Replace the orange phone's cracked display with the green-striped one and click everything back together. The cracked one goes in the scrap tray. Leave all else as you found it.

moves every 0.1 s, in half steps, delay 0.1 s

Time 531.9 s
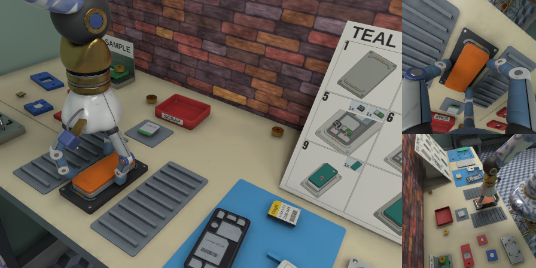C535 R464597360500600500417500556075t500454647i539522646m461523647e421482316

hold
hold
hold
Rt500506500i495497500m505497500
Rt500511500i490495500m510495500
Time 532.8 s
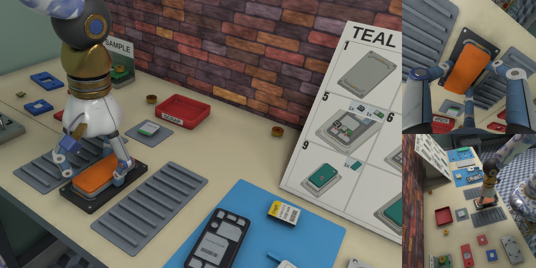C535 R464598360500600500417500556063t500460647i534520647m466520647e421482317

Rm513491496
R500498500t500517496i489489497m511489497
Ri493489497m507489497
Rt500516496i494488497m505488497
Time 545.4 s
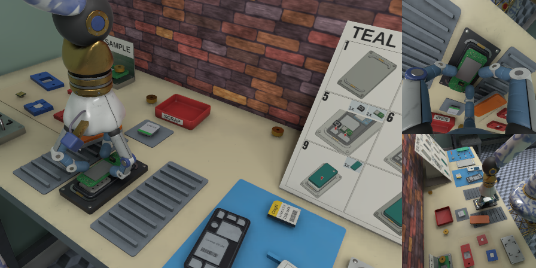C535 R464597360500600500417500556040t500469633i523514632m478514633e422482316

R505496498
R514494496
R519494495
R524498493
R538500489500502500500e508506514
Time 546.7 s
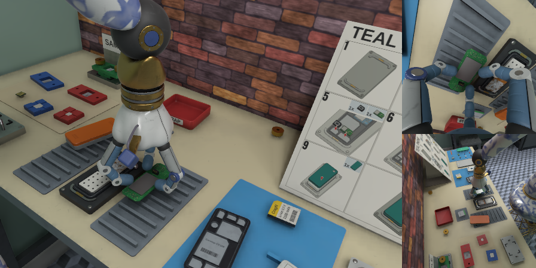C535 R484599354500600500417499556040t500468633i523514632m478514633e429485322

R500516500
R500510500
R500504500500502500500
hold
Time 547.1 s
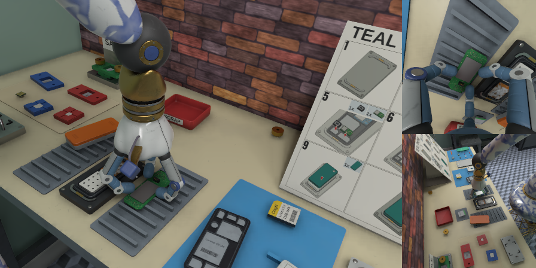C535 R484602354500600500417500556040t500469632i523514632m478514633e430486325

hold
Rt500504499i498498498m503496498
R500500500t500501500i502500501m499499501
Rt500498503i506503503m493502503
Rt500497504i507504504m491503504
Rt500496504i507504504m490503504
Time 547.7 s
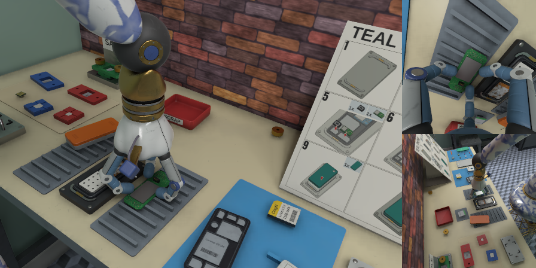C535 R484602355500600500418500557045t500468634i526515634m476515634e430486325

Rt500497501i503502501m492502502
Rt500499500i501500500m497501500
R500496500m501500500
R500494500t500501500
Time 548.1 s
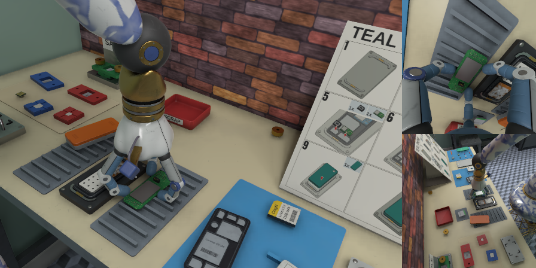C535 R484602355500600500418500557056t500465636i530518636m468518637e430487325

R500494500
R500492500
R500490500
R500486500
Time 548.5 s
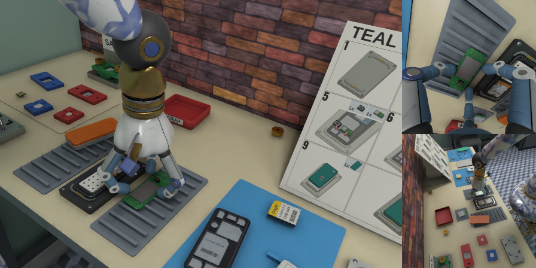C535 R484601355500600500418500557054t500465636i530518636m470518637e430486324

R500484500
R500484500
R500486500
R500492500
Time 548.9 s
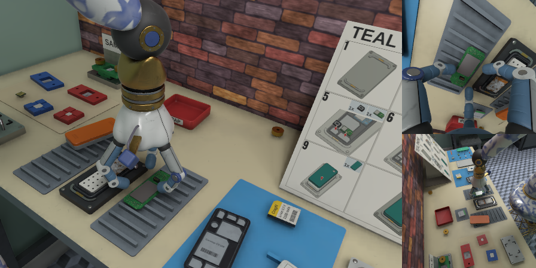C535 R484598355500600500418500557054t500465636i530518636m470517637e429485322

hold
hold
R497494501500502500500t500501498i498499497m502499497
R495490504500504500500t500504496i496498496m504498496
R494492506500506500500t500504497i496498497
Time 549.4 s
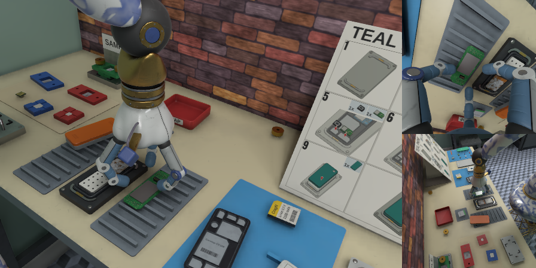C535 R483597355500600500418500558053t500466636i530517636m470517636e429485321

R494496506500508500500
R491498509503512499500t500499502i499499499
R485500515503518499500t500501500i496497498m504497498
R477500521503524499500i499500500m501499500
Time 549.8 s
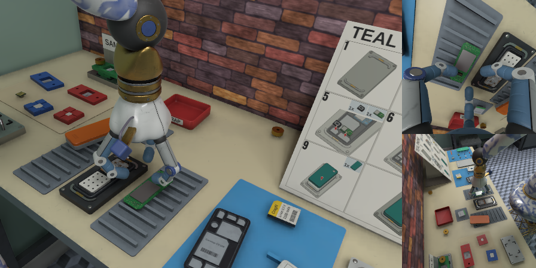C535 R482595356500600501422499563046t500469633i526515633m473516633e427484320

R474500527503530499500t500501499i497499499m503498499
R470500529503534499500i501501501m499501501
R470500529503534499500
R475500525503530499500e479502509
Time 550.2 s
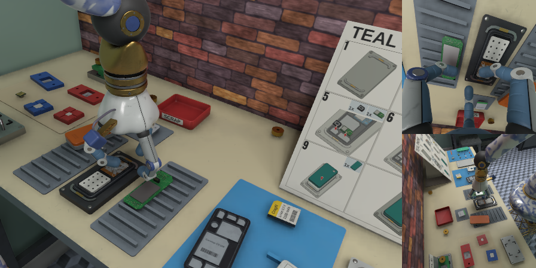C535 R477596362501600503437499578041t500470633i524514632m476514632e424484321

R480498519502524501500
R488500514502516501500t500501500i501500500
R493500508502510501500
R494504506502506501500
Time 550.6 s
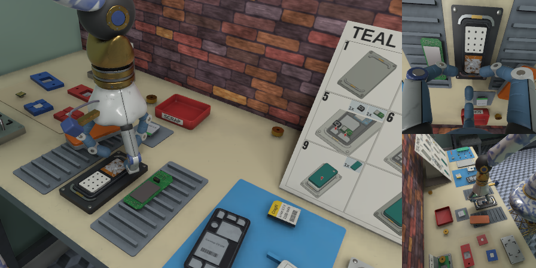C535 R472596366502600504453498588043t500470633i525515632m475515633e421484323

R495506504500504500500
R496504503500502500500
hold
hold
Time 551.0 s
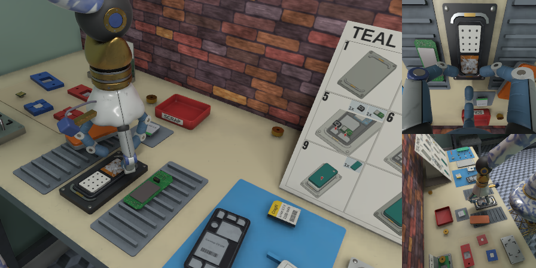C535 R471597367502600504456497590043t500471633i526515633m475515633e420485323

hold
R501508498501502498500
R501518498
R501520498500500500500
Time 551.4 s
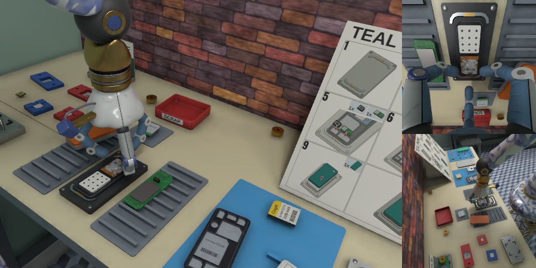C535 R471598367503600505457497590043t500471633i526515633m475515633e420485324

R500516500
R500508500
hold
hold
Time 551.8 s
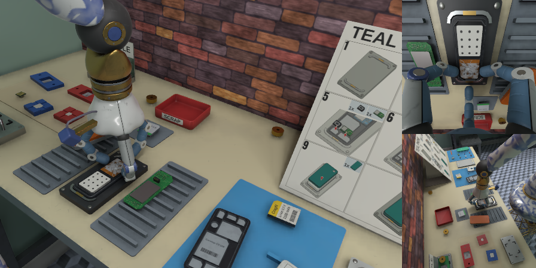C535 R471601367502600504456497590043t500471633i526515633m475515633e421486326

Rt500503500i498499500m502498500
R499500497t500506500i493496500m507496500
Ri491495500m504497500
R500500500t500504500i496498500m505498500
Rt500499499i499499499m501500500
Rt500501498i497497498m502499499
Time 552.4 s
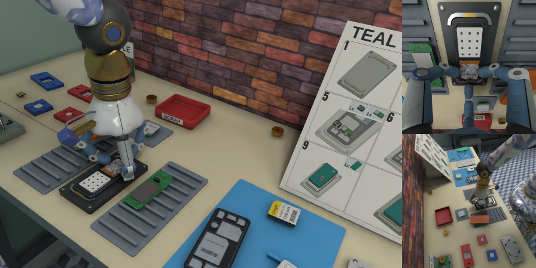C535 R471600367502600504456497590035t500474634i522514634m479512633e421486325

hold
Rt500503499m502499499
hold
hold
R500498500t500502499
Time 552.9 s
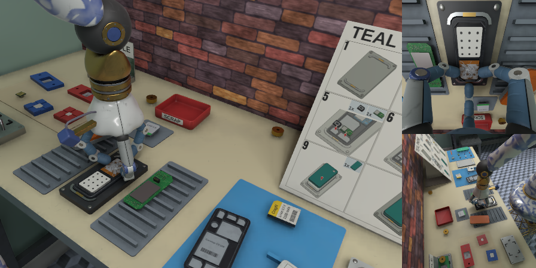C535 R471601367502600504456497590033t500474633i522514633m482511632e421486326

R500496500
R500494500
R500490500
R500484500
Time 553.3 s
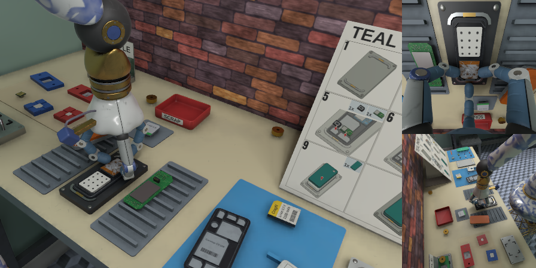C535 R471600367502600504456497590033t500474633i522514633m482511632e421485325

R500480500
R500486500
hold
hold
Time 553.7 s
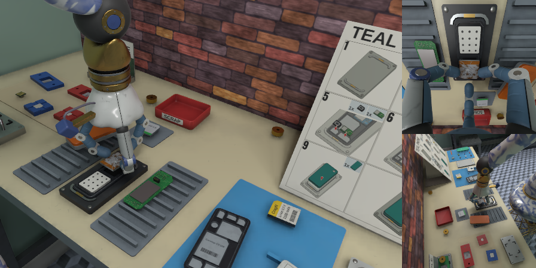C535 R471597367502600504456497590033t500474633i522514633m482511632e420484323

hold
R502484501
R503470504500498500500
R507472516503494499500
R512482527506490501500
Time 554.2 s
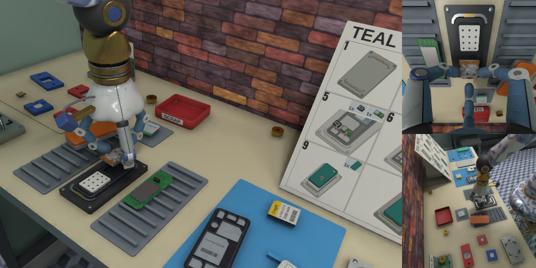C535 R471593367502600505455497589033t500474633i522514633m482511632e420483321

R516490537506486501500
R519496540506484501500
R524498552510480503500e516518534
R530500565512474502500
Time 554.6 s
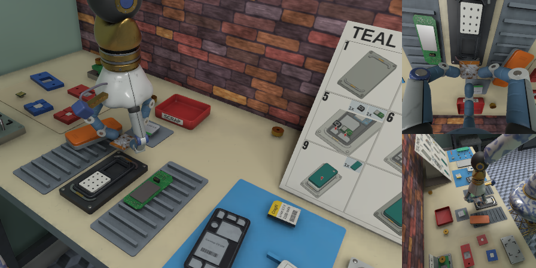C535 R475591374501600509447493585033t500474633i522514633m482511632e422485324

R534500574515472502500
R537498578515470502500
R539498579517468503500
R538498580517468503500
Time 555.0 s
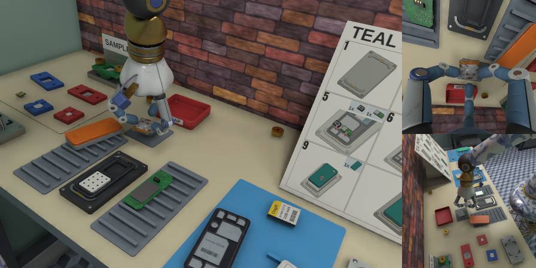C535 R482590390497598518431485571033t500474633i522514633m482511632e429491333

R538498580517468503500
R536498579517470503500e548548538
R535498577515472502500
R532500570515474502500
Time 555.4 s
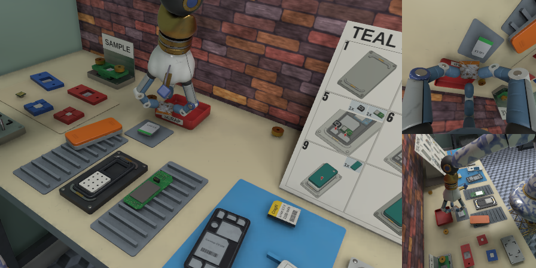C535 R489590407489596526417476551033t500474633i522514633m482511632e440500341

R525500553512480502500
R517498535509486500500
R508498518
hold
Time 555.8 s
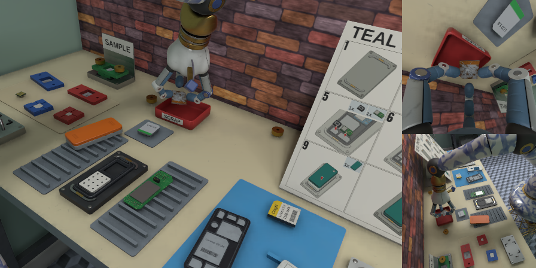C535 R495590419484593531411472535033t500474633i522514633m482511632e448509346

hold
hold
hold
R499508511502498501500
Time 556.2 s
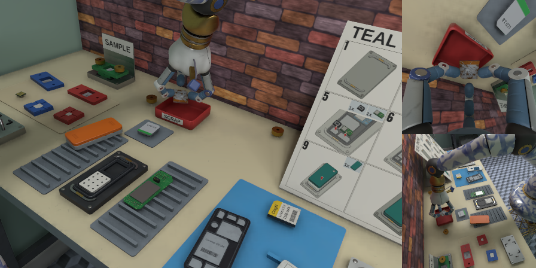C535 R495590420484593532410472535033t500474633i522514633m482511632e448510346

R498516520
R499524522500498500500
R498528515500498500500
R500526509500498500500
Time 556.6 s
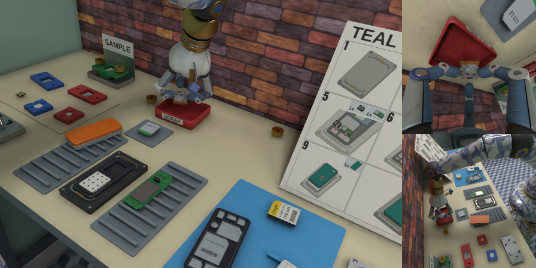C535 R495593423483593532410472533033t500474633i522514633m482511632e450513348

R501522503
R500518500
R500516500
hold
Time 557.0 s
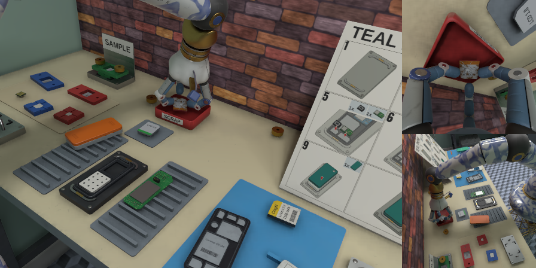C535 R495598424483593532410472533033t500474633i522514633m482511632e451516350

hold
R501500498
hold
R500500500
hold
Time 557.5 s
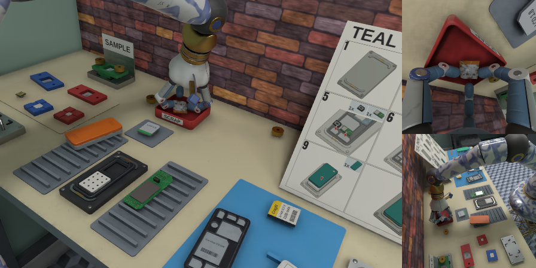C535 R495599424483593532410472533033t500474633i522514633m482511632e451516350

Rt500501500i499498499
Rt500499500i499500500
Ri501501500m499501500
Rt500498500i502501500m498501500
Rt500498500i503501500m494503501
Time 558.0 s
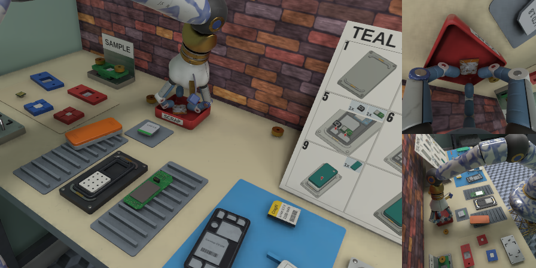C535 R495599424483593532410472533034t500473633i522514633m482511632e451516350

Rt500499500
hold
Ri500499499
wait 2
R500490500
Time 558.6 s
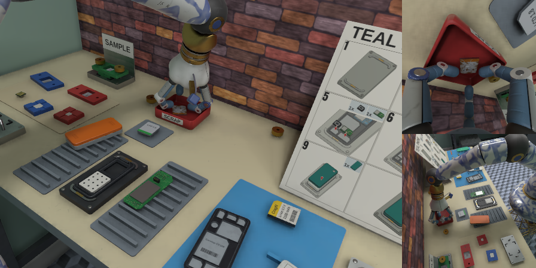C535 R495599424483593532410472533040t500471633i524514632m476514633e451516350

R500476500
R497464496500502500500
R494460490498506499500
R489466483497514496500
